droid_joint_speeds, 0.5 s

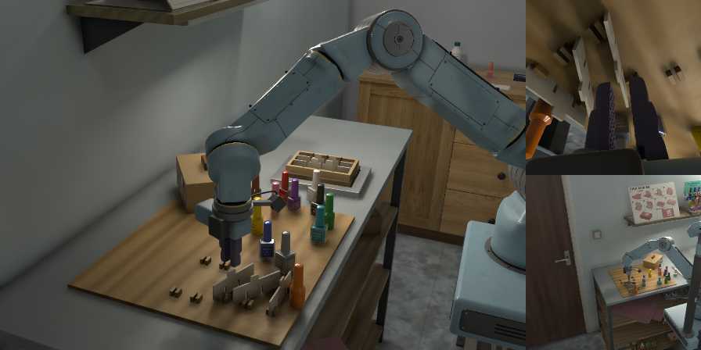R joints -20 49 24 83 -40 63 -36, 555 331 80, 0 -1 -100, 93 -36 0, 13. Torso joints 535. Base. Camera 186 1133 634, 34 -85 -41, -93 -37 2

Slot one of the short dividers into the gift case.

[-0.01, 0.06, -0.02, 0.02, 0.00, -0.10, 0.06, 0.82, 0.000, 0.000, 0.000, 0.000]
